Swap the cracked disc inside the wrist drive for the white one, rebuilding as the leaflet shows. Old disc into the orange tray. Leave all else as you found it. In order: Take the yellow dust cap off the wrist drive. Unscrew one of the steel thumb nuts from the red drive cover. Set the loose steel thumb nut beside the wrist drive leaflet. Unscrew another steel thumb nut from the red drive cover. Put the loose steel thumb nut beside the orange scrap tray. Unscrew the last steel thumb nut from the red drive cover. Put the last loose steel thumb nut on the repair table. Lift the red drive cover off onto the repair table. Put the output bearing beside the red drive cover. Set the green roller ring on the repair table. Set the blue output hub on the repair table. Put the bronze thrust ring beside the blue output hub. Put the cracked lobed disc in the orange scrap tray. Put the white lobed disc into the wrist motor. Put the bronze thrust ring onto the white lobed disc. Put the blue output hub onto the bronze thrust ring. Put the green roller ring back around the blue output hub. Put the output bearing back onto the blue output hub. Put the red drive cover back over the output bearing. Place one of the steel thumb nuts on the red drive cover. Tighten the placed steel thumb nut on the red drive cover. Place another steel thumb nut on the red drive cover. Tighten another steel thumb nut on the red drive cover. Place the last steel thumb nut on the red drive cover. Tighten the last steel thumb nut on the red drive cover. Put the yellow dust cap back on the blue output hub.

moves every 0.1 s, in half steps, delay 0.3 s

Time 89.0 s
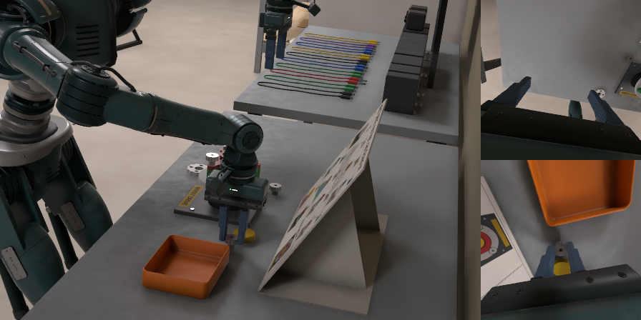C521 R511675588499600500403499526025e446597557 L532622730500600500472500404110e481576785

hold
hold
hold
hold
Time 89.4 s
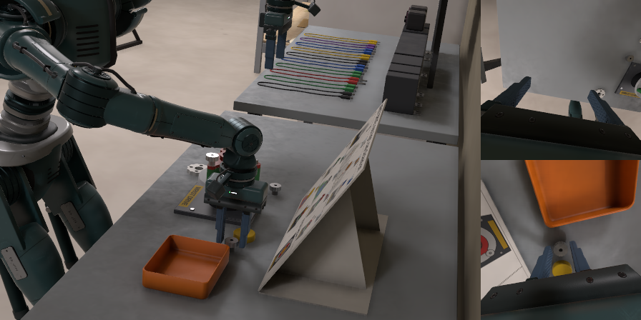C521 R511676588499600500403499526035e446597557 L532622730500600500472500404110e481576785

R500484500500516500500
R500464500500536500500
R500440500498560499500
R500424500500578500500
R500414500500588500500e493458493 Le501500498
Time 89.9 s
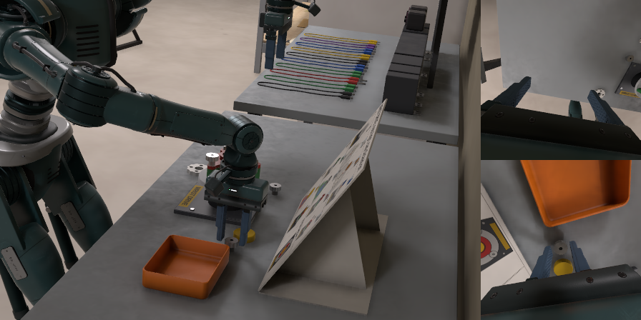C521 R511672588500600500408500538035e446596556 L532622730500600500472500404110e481576785

R499412502499592502500e493454495
R496416509499594502500
R492426519499596502500
R490446532499594502500
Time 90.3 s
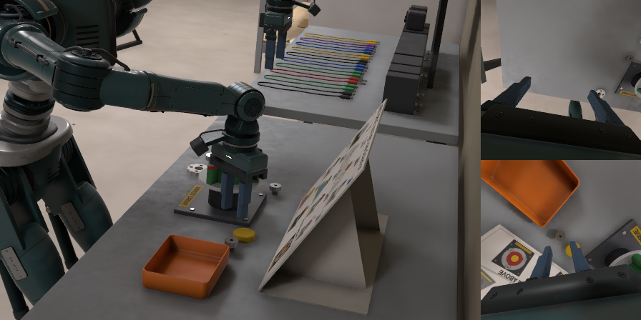C521 R511654588500600500449500586035e444587554 L532622730500600500472500404110e481576785

R486464547499594502500
R481482565499596502500
R477494577500596500500
R475502583500596500500e525484523
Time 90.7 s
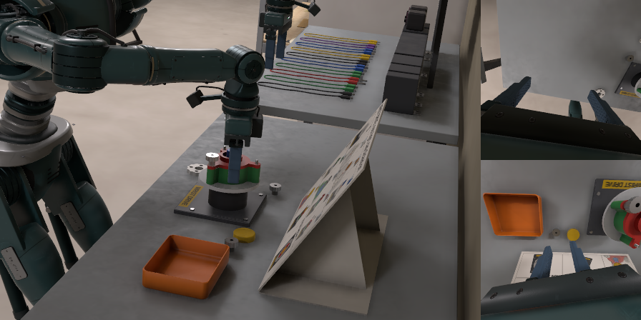C521 R509641595500600500518500598035e444582555 L532622730500600500472500404110e481576785

R474506585499596502500e529488525
R475506583499592502500e532490530
R476508579500586500500
R480506562500570500500
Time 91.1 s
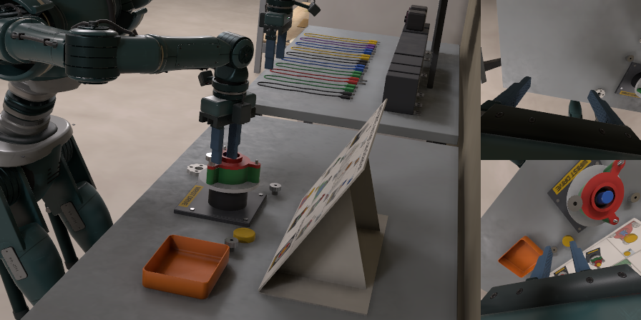C521 R503641612500600500579500561035e450579560 L532622730500600500472500404110e481576785

R487502542500548500500
R494500523502526501500
R498500506
hold
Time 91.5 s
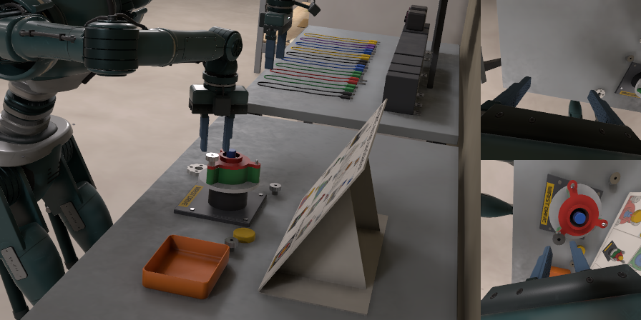C521 R499642627500600500599500512035e455578566 L532622730500600500472500404110e481576785

hold
R500504500500514500500
R500506500500528500500
R500508500500536500500
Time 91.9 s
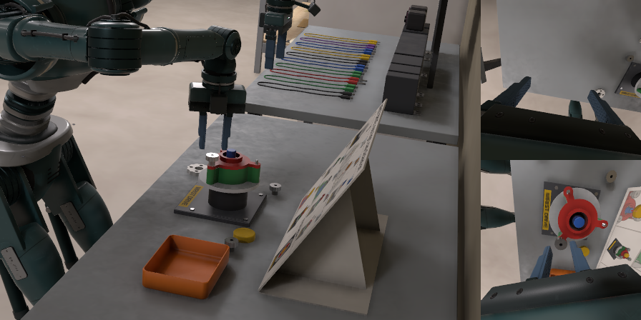C521 R499642627500600500599500510035e455578566 L532622730500600500472500404110e481576785

R500508500498540499500
R500512500498536499500
R500516500500526500500
R500520500500514500500
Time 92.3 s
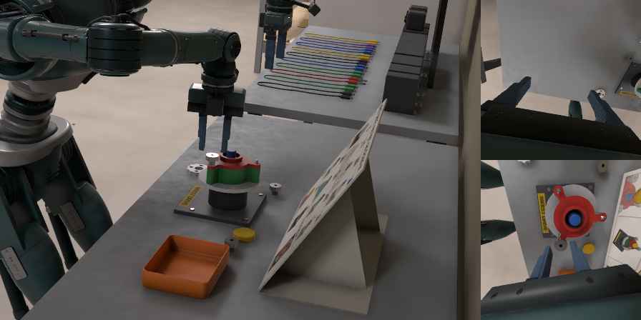C521 R499644627500600500599500484035e456578566 L532622730500600500472500404110e481576785

R500520500500504500479
R500512500
R500504500500500500500
R500500500
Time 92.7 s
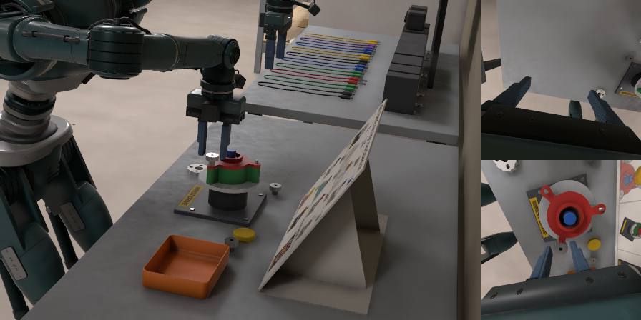C521 R498648627500600500596500472035e456580566 L532622730500600500472500404110e481576785

hold
hold
R500500500500452500500
R500500500500402500500
R500500500502384501500
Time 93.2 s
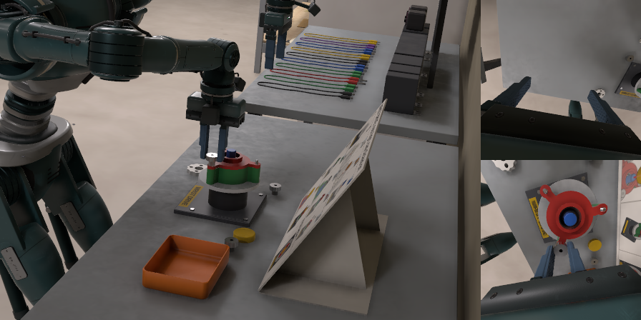C521 R499648627500600500596500472025e456580566 L532622730500600500472500404110e481576785

R500500500502382501500e500500500
R500500500502384501500
R500500500500384500500
R500500500502384501500
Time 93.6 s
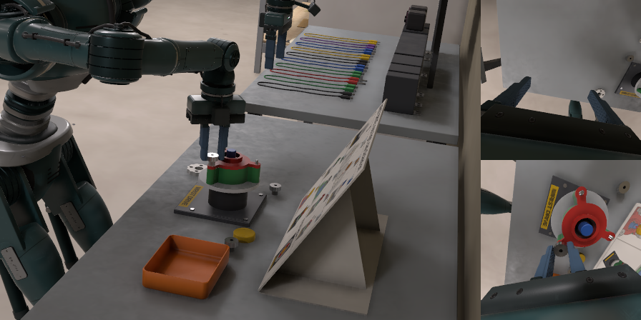C521 R498648627500600500587500550025e456581566 L532622730500600500472500404110e481576785

R500500500503382500500
R502500501503382500500e500502500
R502500501503382500500
R502500501503384500500
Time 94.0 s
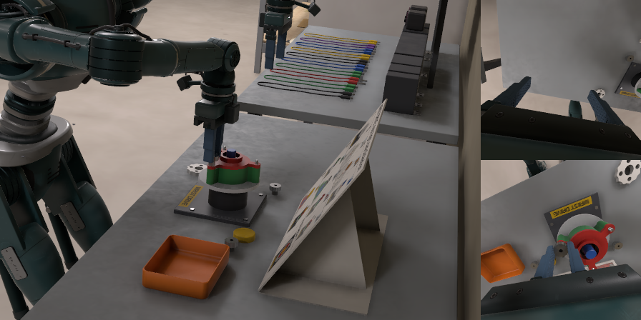C521 R498648627500600500517500599025e456582566 L532622730500600500472500404110e481576785

R502500501503382500500
R502498501503382500500e498498499
R502498501503382500500
R502498501502382501500
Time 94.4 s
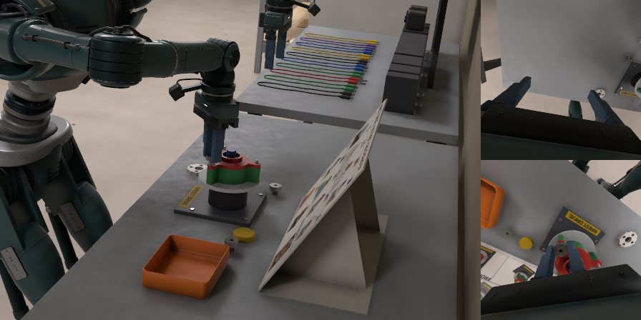C521 R498648627500600499434501575025e456583566 L532622730500600500472500404110e481576785

R502498501502384501500
R502498501503382502500
R500498500502382501500e500500500
R500498500502382501500
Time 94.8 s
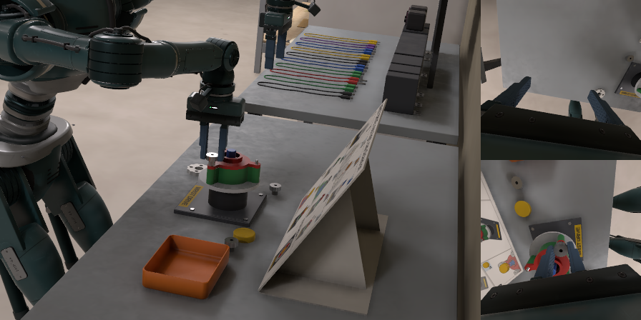C521 R499648627501600499400501496025e456583566 L532622730500600500472500404110e481576785

R500498500502382501500
R500498500502384501500
R500498500502384501500e500498500
R500498500500382500500
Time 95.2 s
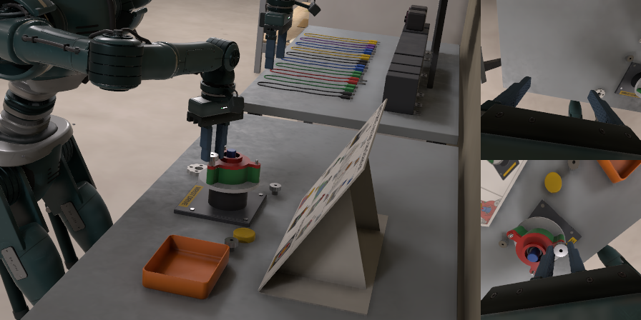C521 R499648627500600500441500419025e456584565 L532622730500600500472500404110e481576785

R500498500501384498500
R500498500503384500500
R500498500502390501515
R500498500502432501508
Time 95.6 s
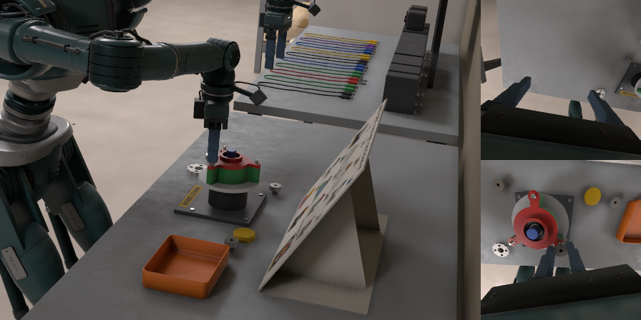C521 R499648627500600500524500403025e456585565 L532622730500600500472500404110e481576785

hold
R500502500500496500500
R500502500500508500500
R499500502500550500500e498490499
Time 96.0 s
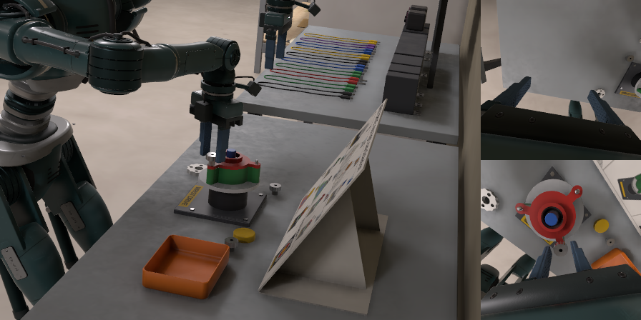C521 R499648627500600500570500428033e456585565 L532622730500600500472500404110e481576785

R500500500500594500500
R500500500500614500500
R500500500500616500500
R500500500497616500500
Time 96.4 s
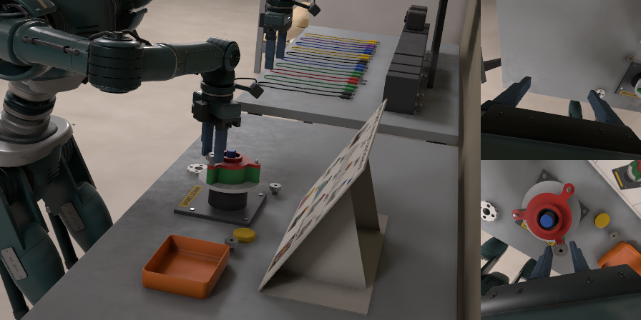C521 R499648627500600500539500408033e456584565 L532622730500600500472500404110e481576785

R500500500497618500500
R500500500500616500500
R500500500500616500500e498490499
R500500500500618500500
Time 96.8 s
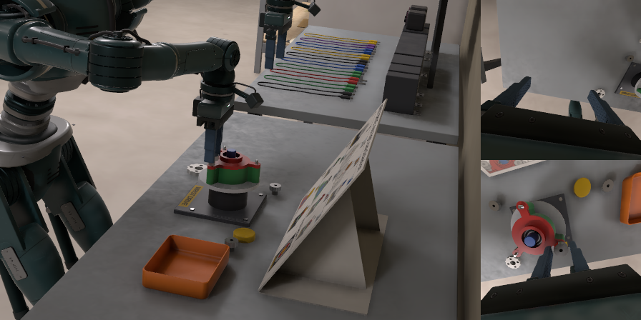C521 R499648627500600500454500411033e456584566 L532622730500600500472500404110e481576785

R500498500498618499500
R498500499499616502500
R500500500500616500500
R500500500498616499500
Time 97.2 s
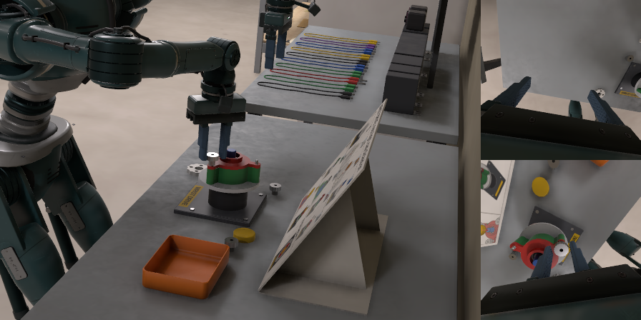C521 R499648627500600500402500479033e456583566 L532622730500600500472500404110e481576785

R500500500498616499500
R500500500500616500500
R500500500500618500500e502492504
R500500500499618502500
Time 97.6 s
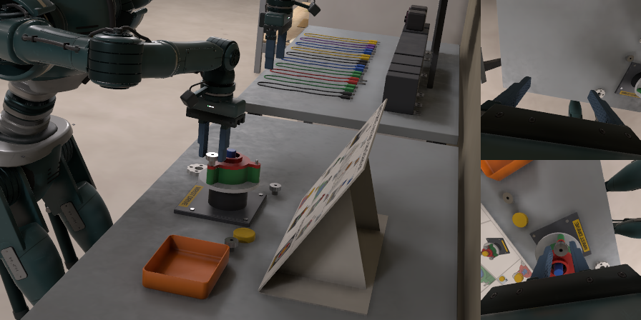C521 R499648627500600500422500562033e456583566 L532622730500600500472500404110e481576785

R500500500499616502500
R500500500498616499500
R500500500498618499500
R500500500500618500500
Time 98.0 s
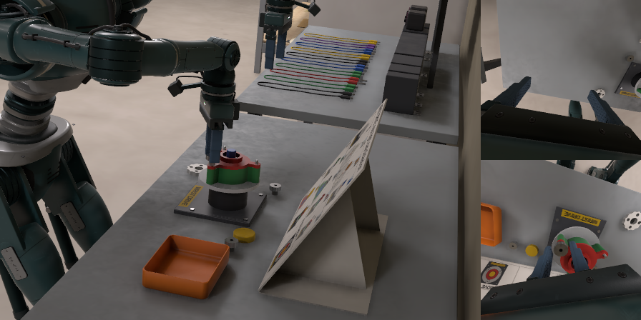C521 R499648627500600500499500600033e456582566 L532622730500600500472500404110e481576785

R500500500500618500500e500488503
R500500500500616500500
R500500500497616500500
R500500500499618502500
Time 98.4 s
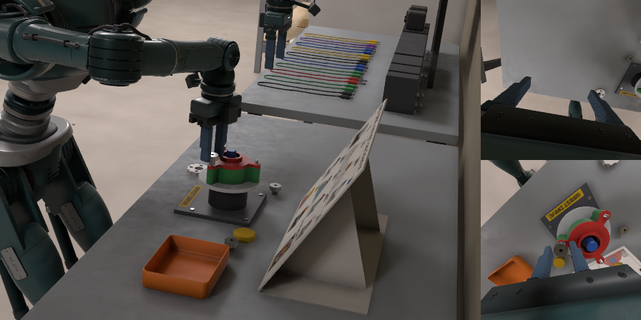C521 R499648627500600500577500564033e456581566 L532622730500600500472500404110e481576785

R502500501500610500481
R500500500500568500500
R500500500500524500500
hold
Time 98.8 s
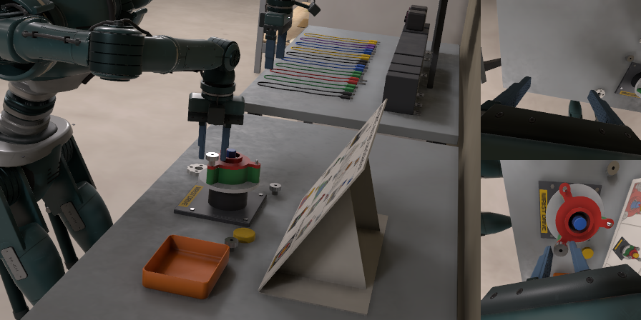C521 R499648627500600500599500483032e456580566 L532622730500600500472500404110e481576785

hold
hold
R500500500500450500500
R500500500500400500500
R500500500500384500500
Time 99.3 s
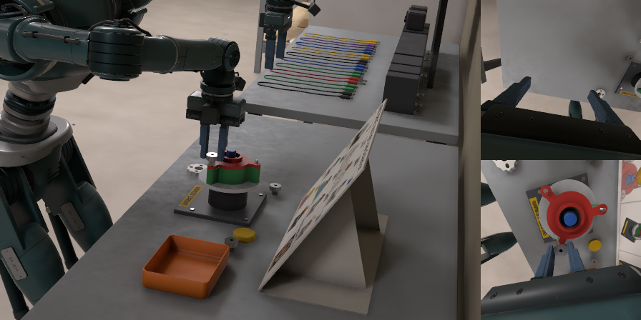C521 R499648627500600500596500473025e456580566 L532622730500600500472500404110e481576785

R500500500500384500500e500498500
R500500500502384501500
R500500500502382501500
R500500500503382500500
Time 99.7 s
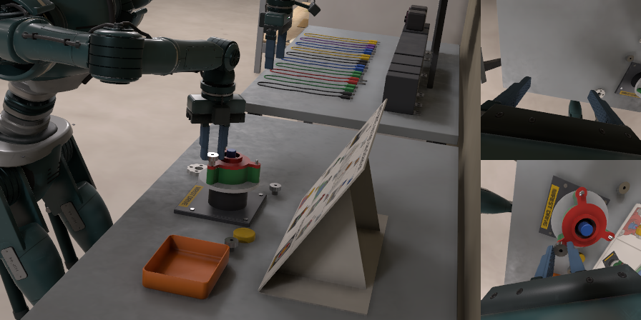C521 R498648627500600500586500550025e456581566 L532622730500600500472500404110e481576785

R500500500501384498500
R502498501501382498500
R502498501502384501500e500498500
R502498501502384501500
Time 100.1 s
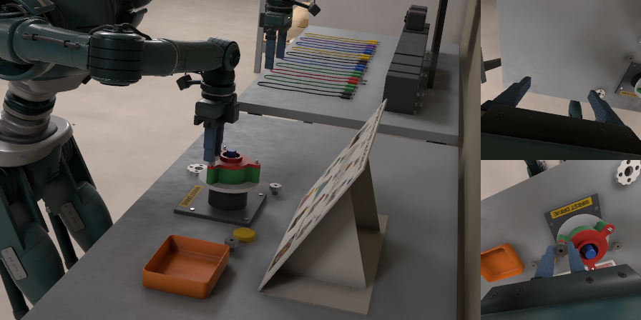C521 R498648627500600500505500600025e456582566 L532622730500600500472500404110e481576785

R502498501503382500500
R502498501503384500500
R502498501503384500500e500502500
R502498501503384500500
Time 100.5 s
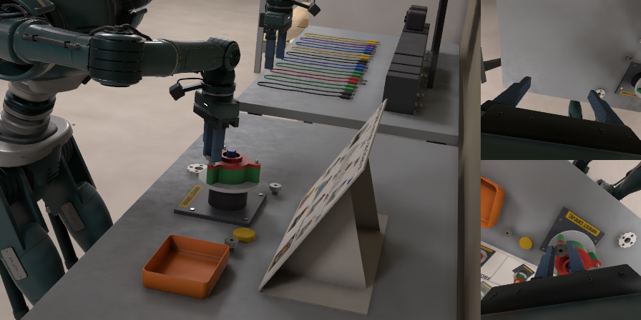C521 R498648627500600499433500574025e456583566 L532622730500600500472500404110e481576785

R502498501502382501500
R502498501502382501500
R500498500502382501500e500500500
R500498500502382501500
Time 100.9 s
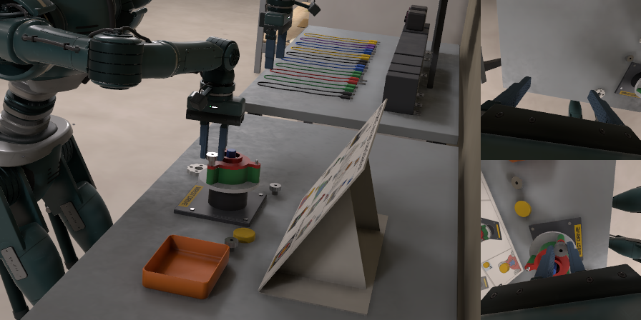C521 R499648627500600499400500496025e456584566 L532622730500600500472500404110e481576785

R500498500502384501500
R500498500502384501500
R500498500502384501500e502498504
R500498500502384501500
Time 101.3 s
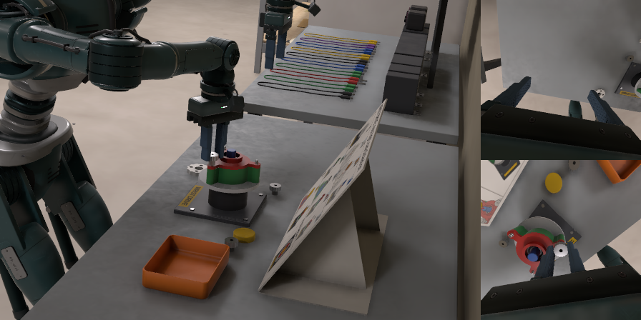C521 R499648627500600500440500420025e456584565 L532622730500600500472500404110e481576785

R500498500500384500500
R500498500501384498500
R500498500503392500515e500498500
R500498500502432501508
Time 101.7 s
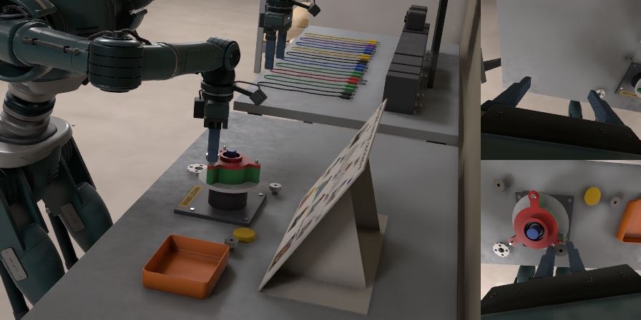C521 R499648627500600500524500403025e456585565 L532622730500600500472500404110e481576785

R500500500500476500500
hold
R500502500500508500500
R500500500500550500500
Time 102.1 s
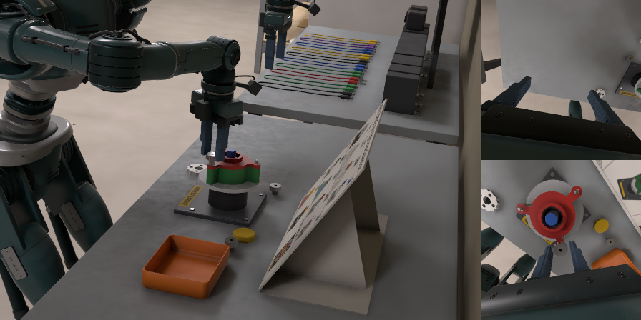C521 R499647627500600500570500428033e456584565 L532622730500600500472500404110e481576785

R500500500500594500500
R500500500500612500500
R500500500499616502500
R500500500499618502500e500494500
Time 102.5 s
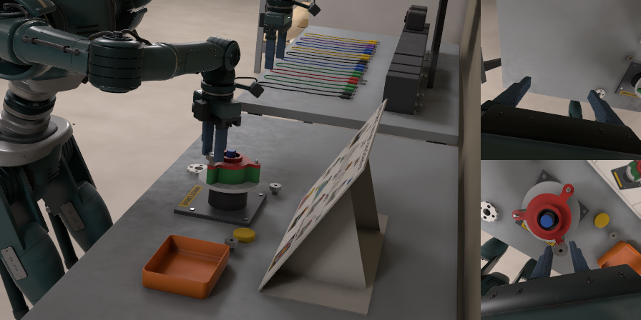C521 R499648627500600500540500408033e456585565 L532622730500600500472500404110e481576785

R499500502498616499500
R500500500498616499500
R500500500500618500500
R500500500500618500500
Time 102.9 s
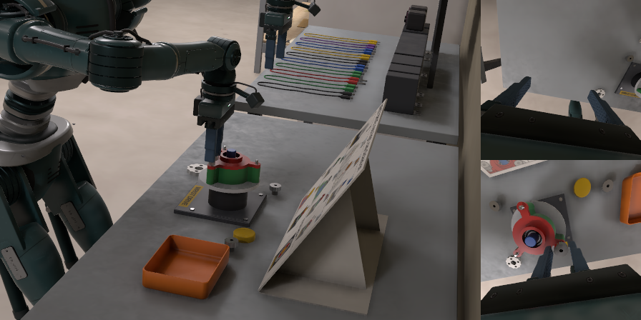C521 R499648627500600500454500411033e456584566 L532622730500600500472500404110e481576785

R500500500500616500500e498494499
R500500500500616500500
R500500500497616500500
R500500500497618500500
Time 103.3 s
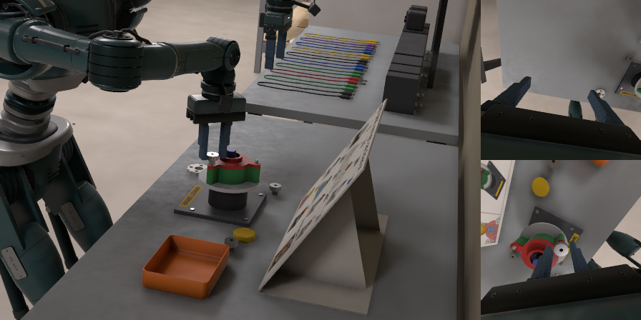C521 R499648627500600500402500479033e456584565 L532622730500600500472500404110e481576785

R500500500500618500500e498494499
R500500500500618500500
R500500500500616500500
R500500500498616499500
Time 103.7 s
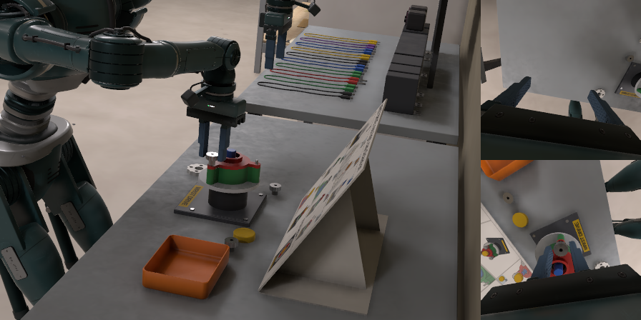C521 R499648627500600500422500563033e456583566 L532622730500600500472500404110e481576785

R500500500497618500500
R500500500499618502500e502490504
R500500500500618500500
R500498500498616499500
